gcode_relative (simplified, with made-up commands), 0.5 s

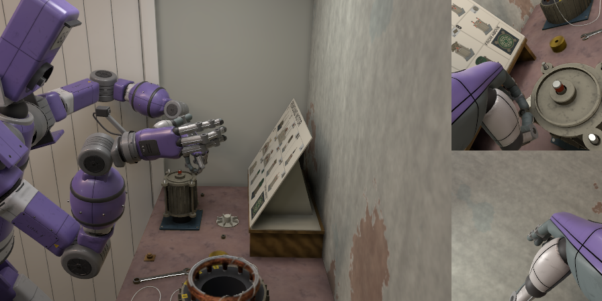R 544 -238 490, 83 53 18, 52 -85 10, 96, tips 15 -12 123, 21 106 124, 4 106 125, -13 107 122. L 527 264 160, 1 1 -100, -63 77 1, 1, tips 19 -35 106, 19 -55 108, 6 -45 62, -10 -43 56. Base. Camera 525 -1099 747, 7 93 -35, 100 -8 0

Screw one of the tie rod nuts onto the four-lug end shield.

T2 G91 G1 X-1.0 Y-3.1 Z0.3 A0.2 B-0.1 C-54.2 S0.0
